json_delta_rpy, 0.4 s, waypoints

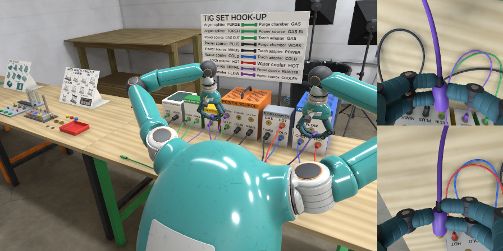R 430 -183 258, 13 -1 -99, 15 99 1, 8, tips 0 -14 129, 12 9 131, -12 12 131. L 434 234 249, 12 2 -99, -15 99 1, 9, tips 0 14 128, 12 -11 130, -12 -12 130. Base. Camera -520 -286 762, 74 50 -44, 53 -84 -7

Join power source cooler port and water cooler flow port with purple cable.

{"right": {"position": {"x": 1.3, "y": 29.9, "z": 9.7}, "rotation": {"roll": 0.3, "pitch": -0.2, "yaw": 7.6}, "grip": 0.00, "thumb": {"thumb_x": 0.0, "thumb_y": 17.9, "thumb_z": -12.0}, "index": {"index_x": 0.0, "index_y": -14.6, "index_z": -9.0}, "middle": {"middle_x": 0.0, "middle_y": -16.0, "middle_z": -9.0}}, "left": {"position": {"x": 2.9, "y": -18.8, "z": 15.4}, "rotation": {"roll": 0.1, "pitch": 0.0, "yaw": -8.6}, "grip": 0.00, "thumb": {"thumb_x": 0.0, "thumb_y": -11.1, "thumb_z": -6.4}, "index": {"index_x": 0.0, "index_y": 8.9, "index_z": -5.0}, "middle": {"middle_x": 0.0, "middle_y": 11.0, "middle_z": -5.4}}, "base": {"forward": 0.1, "left": 0.0, "turn_left": 0.0}}
